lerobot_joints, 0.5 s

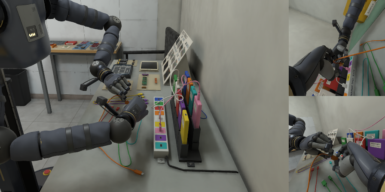R joints 13 25 -26 88 111 -57 -39, 453 -29 857, -29 83 -48, 71 53 47, 4, tips 17 33 106, 18 60 108, 6 45 63, -10 43 56, -22 42 51. L joints 69 35 -121 119 -48 -49 84, 443 -26 874, 69 -32 -65, -16 81 -56, 2, tips 18 -34 104, 19 -57 106, 6 -43 73, -10 -40 65, -22 -39 59. Torso joints 704. Base. Camera 536 -781 1265, -3 90 -44, 100 4 1
{"right_j1.pos": 12.8, "right_j2.pos": 24.6, "right_j3.pos": -25.6, "right_j4.pos": 87.7, "right_j5.pos": 110.9, "right_j6.pos": -56.9, "right_j7.pos": -38.6, "right_grip.pos": 4, "right_thumb_x.pos": 17.1, "right_thumb_y.pos": 33.2, "right_thumb_z.pos": 106.3, "right_index_x.pos": 18.0, "right_index_y.pos": 59.9, "right_index_z.pos": 108.1, "right_middle_x.pos": 6.3, "right_middle_y.pos": 45.0, "right_middle_z.pos": 62.5, "right_ring_x.pos": -10.4, "right_ring_y.pos": 42.9, "right_ring_z.pos": 55.7, "right_little_x.pos": -22.0, "right_little_y.pos": 41.9, "right_little_z.pos": 50.8, "left_j1.pos": 69.1, "left_j2.pos": 35.2, "left_j3.pos": -121.0, "left_j4.pos": 119.3, "left_j5.pos": -48.2, "left_j6.pos": -49.1, "left_j7.pos": 84.0, "left_grip.pos": 2, "left_thumb_x.pos": 17.6, "left_thumb_y.pos": -33.7, "left_thumb_z.pos": 104.5, "left_index_x.pos": 18.7, "left_index_y.pos": -57.5, "left_index_z.pos": 105.8, "left_middle_x.pos": 6.1, "left_middle_y.pos": -43.2, "left_middle_z.pos": 72.9, "left_ring_x.pos": -9.7, "left_ring_y.pos": -40.1, "left_ring_z.pos": 65.0, "left_little_x.pos": -21.5, "left_little_y.pos": -39.4, "left_little_z.pos": 58.7, "t1.pos": 704.5, "forward.pos": 0.0, "left.pos": 0.0, "turn_left.pos": 0.0}

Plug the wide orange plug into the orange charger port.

{"right_j1.pos": 12.8, "right_j2.pos": 24.6, "right_j3.pos": -25.6, "right_j4.pos": 87.5, "right_j5.pos": 110.9, "right_j6.pos": -56.9, "right_j7.pos": -38.8, "right_grip.pos": 0, "right_thumb_x.pos": 18.0, "right_thumb_y.pos": 41.3, "right_thumb_z.pos": 102.3, "right_index_x.pos": 19.0, "right_index_y.pos": 52.8, "right_index_z.pos": 104.2, "right_middle_x.pos": 6.4, "right_middle_y.pos": 44.3, "right_middle_z.pos": 63.1, "right_ring_x.pos": -10.6, "right_ring_y.pos": 42.6, "right_ring_z.pos": 55.7, "right_little_x.pos": -21.5, "right_little_y.pos": 41.9, "right_little_z.pos": 50.8, "left_j1.pos": 68.7, "left_j2.pos": 35.0, "left_j3.pos": -120.9, "left_j4.pos": 118.9, "left_j5.pos": -48.3, "left_j6.pos": -49.2, "left_j7.pos": 84.0, "left_grip.pos": 5, "left_thumb_x.pos": 17.7, "left_thumb_y.pos": -32.7, "left_thumb_z.pos": 106.5, "left_index_x.pos": 17.7, "left_index_y.pos": -61.5, "left_index_z.pos": 107.8, "left_middle_x.pos": 6.1, "left_middle_y.pos": -43.2, "left_middle_z.pos": 73.9, "left_ring_x.pos": -9.7, "left_ring_y.pos": -40.1, "left_ring_z.pos": 66.0, "left_little_x.pos": -21.5, "left_little_y.pos": -39.4, "left_little_z.pos": 59.7, "t1.pos": 705.2, "forward.pos": 0.0, "left.pos": 0.0, "turn_left.pos": 0.0}
